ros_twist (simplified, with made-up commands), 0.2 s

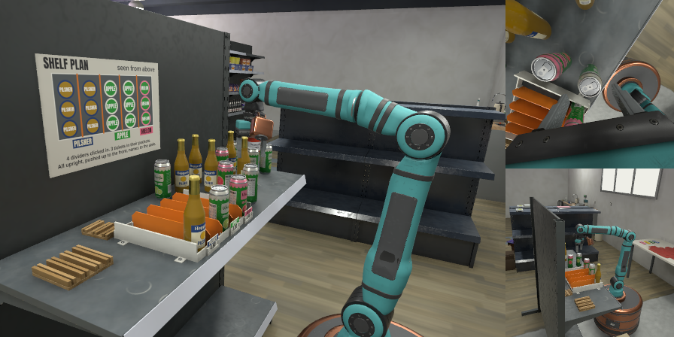R 527 -103 187, 0 0 -100, -78 -63 0, 78. Base. Camera 98 1011 460, 34 -90 -26, -93 -36 4

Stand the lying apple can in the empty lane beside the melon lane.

twist: {linear: {x: -0.004, y: 0.004, z: -0.155}, angular: {x: 0.03, y: 0.03, z: 0.13}}
gripper: {position: 0.078}
cmd_vel: {linear: {x: 0.000, y: 0.000}, angular: {z: 0.00}}
